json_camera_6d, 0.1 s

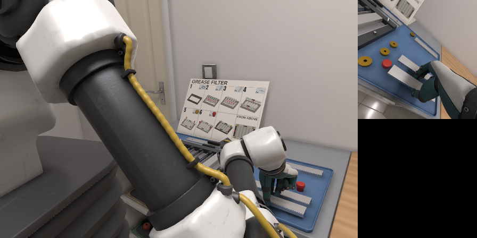R 250 211 617, 8 95 30, 64 -28 71, 25, tips 15 26 124, 24 66 125, 6 66 125, -10 40 61, -21 40 55. Base. Camera 1284, -7 -95 -30
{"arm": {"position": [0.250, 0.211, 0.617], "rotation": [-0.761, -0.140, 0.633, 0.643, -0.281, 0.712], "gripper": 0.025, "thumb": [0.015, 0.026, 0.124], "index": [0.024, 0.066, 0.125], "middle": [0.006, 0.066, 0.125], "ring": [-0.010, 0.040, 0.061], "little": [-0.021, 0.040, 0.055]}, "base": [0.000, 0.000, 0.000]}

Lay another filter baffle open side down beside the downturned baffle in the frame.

{"arm": {"position": [0.247, 0.187, 0.611], "rotation": [-0.767, -0.139, 0.627, 0.638, -0.278, 0.719], "gripper": 0.011, "thumb": [0.017, 0.040, 0.121], "index": [0.023, 0.060, 0.124], "middle": [0.006, 0.060, 0.123], "ring": [-0.010, 0.040, 0.059], "little": [-0.021, 0.040, 0.053]}, "base": [0.000, 0.000, 0.000]}
